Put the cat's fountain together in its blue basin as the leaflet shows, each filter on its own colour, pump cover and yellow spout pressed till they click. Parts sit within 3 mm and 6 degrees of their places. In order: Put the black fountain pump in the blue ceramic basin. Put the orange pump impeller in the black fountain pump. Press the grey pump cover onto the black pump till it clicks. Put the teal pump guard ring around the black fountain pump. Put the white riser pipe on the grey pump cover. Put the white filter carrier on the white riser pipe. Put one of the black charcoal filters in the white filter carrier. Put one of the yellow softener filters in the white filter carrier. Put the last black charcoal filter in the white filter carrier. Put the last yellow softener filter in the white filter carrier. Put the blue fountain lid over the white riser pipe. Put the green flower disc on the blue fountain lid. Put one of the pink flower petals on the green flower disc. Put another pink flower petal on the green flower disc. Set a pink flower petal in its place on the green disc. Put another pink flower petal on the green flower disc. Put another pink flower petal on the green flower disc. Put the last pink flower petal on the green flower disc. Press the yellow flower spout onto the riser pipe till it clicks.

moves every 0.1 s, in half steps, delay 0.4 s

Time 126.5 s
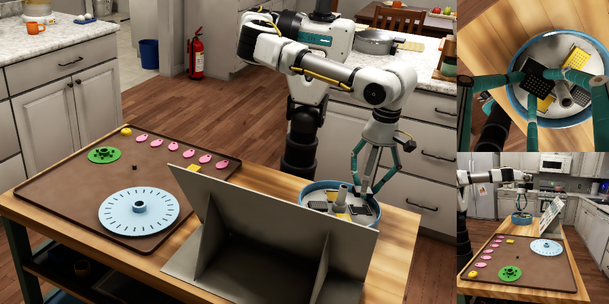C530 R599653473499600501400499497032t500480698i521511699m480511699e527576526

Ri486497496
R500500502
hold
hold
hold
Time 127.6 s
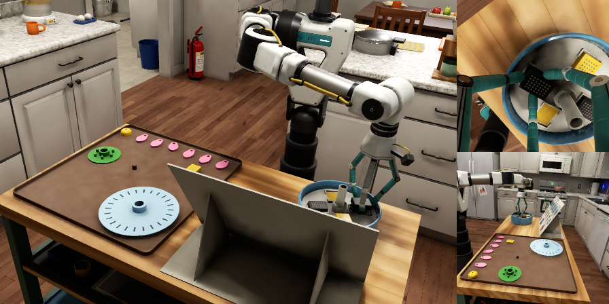C530 R599660473500600500400500497032t500480697i522512699m480512699e528581525

R501500502500498500500t500503500
R505504503500494498500
R505506503500492498500
R505508503
R503508503
R501508502
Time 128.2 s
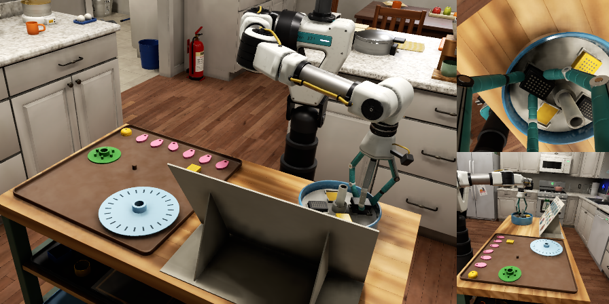C530 R599660473500600500400500497032t500480698i521512699m480512699e527581525

R501506502
R501506502
R501506502
hold
R501502502
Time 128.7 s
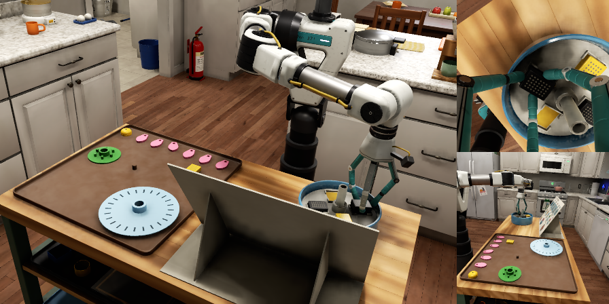C530 R600662473501600500400501494032t500480698i521512699m480511699e527582525

hold
Rm516496495
hold
Rm516496496
Ri485497496m515496496
hold
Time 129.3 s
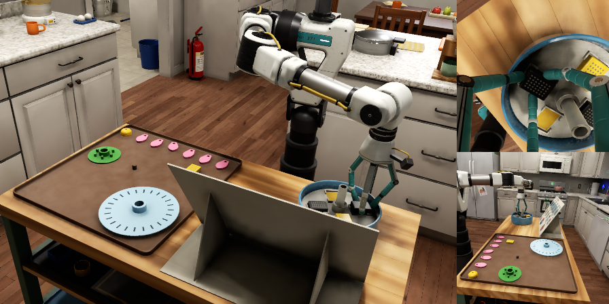C530 R600663473501600500400501494032t500480698i521512699m480512699e527583525

Rt500501499i492499498m508498498
Rt500499500i500499500m501500500
Ri501500500m499500500
Rt500498500i501501500m499501500
Rt500498500i501502500m499501500
Rt500497500i502502500m498502500
Rt500495501i503502500m497502500
Rt500495501i501501500m498501500
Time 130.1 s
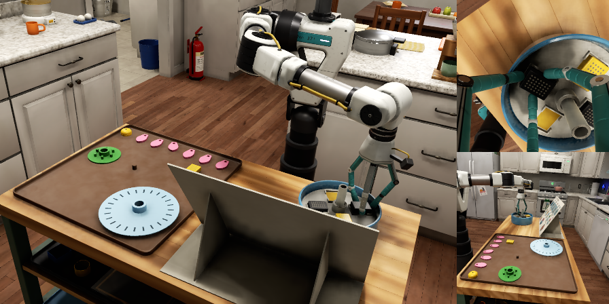C530 R600663473501600500400501494035t500479698i523512699m478512699e527583525

Rt500494501
Ri499499500
Rt500494501
hold
Rt500494501
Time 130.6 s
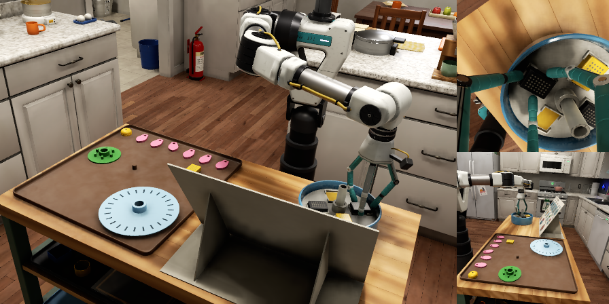C530 R600663473501600500400501494042t500477698i526515699m475514699e527583525

hold
Rt500493501
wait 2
R506490501
R506476501
R506448501t500493501
R503424503
R494406507t500497500
R476402513500496500500t500501500i500501500
R445418530500490500500t500502500i501501500m499501500e437446513
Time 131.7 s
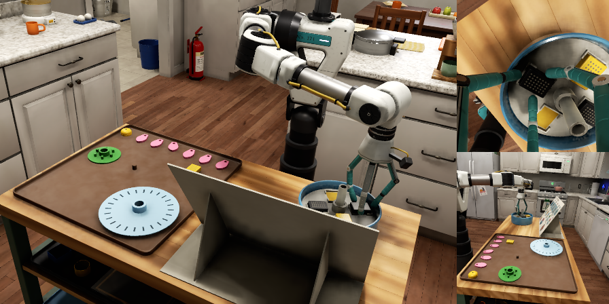C530 R599662473501600500400501494043t500474698i525514699m475514699e527582525

R412440547500484500500e398458520
R384466560500476500500
R366488570502472500500
R357506572502466500500
R354516574502462500500
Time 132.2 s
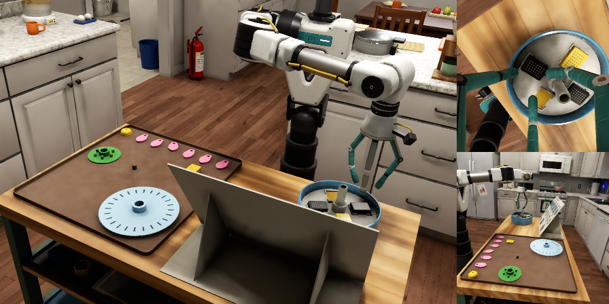C530 R597647475501600500400501492046t500469699i525514699m475514699e523574527

R356522576502458500500
R356526576501456502500
R358530575501456502500
R358530575501454502500
R360532575501454502500e379522600
